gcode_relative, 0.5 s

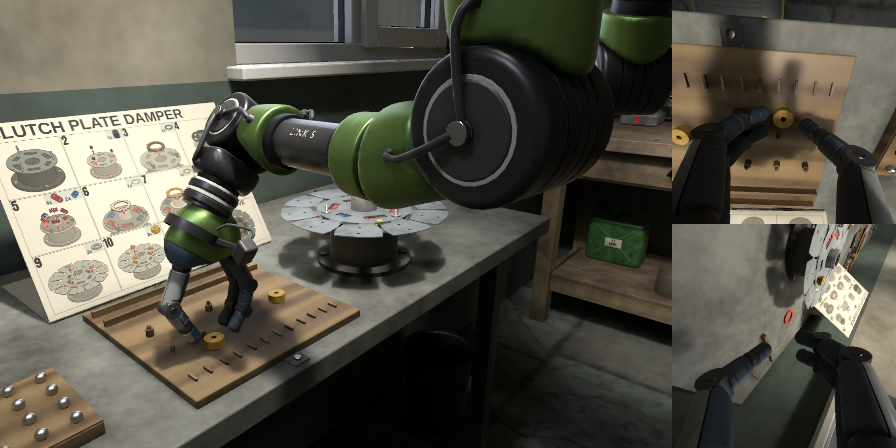R 430 -447 158, 50 70 -52, -2 61 80, 26, tips 0 -23 146, 12 21 147, -12 21 147. L 404 251 32, 0 0 -100, 3 100 0, 33, tips 0 26 146, 12 -25 147, -12 -24 147. Base. Camera -85 558 347, 64 -70 -32, -74 -67 -1

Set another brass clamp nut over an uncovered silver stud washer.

T2 G91 G1 X-0.1 Y-0.6 Z-4.4 A0.0 B0.0 C0.0 S33.1
